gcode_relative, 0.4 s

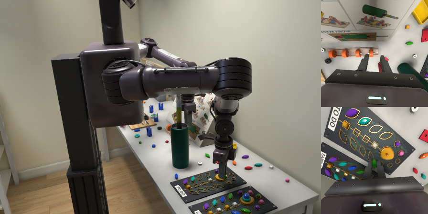R 423 -112 859, 1 0 -100, 59 81 0, 13. L 378 277 918, 0 -1 -100, 15 -99 1, 34. Base. Camera 96 -957 1460, 11 94 -33, 99 -13 -5

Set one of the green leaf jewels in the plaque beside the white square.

T1 G91 G1 X-13.1 Y-3.7 Z-16.6 A-0.2 B0.3 C2.2 S0.0
T2 G91 G1 X0.4 Y0.1 Z-0.2
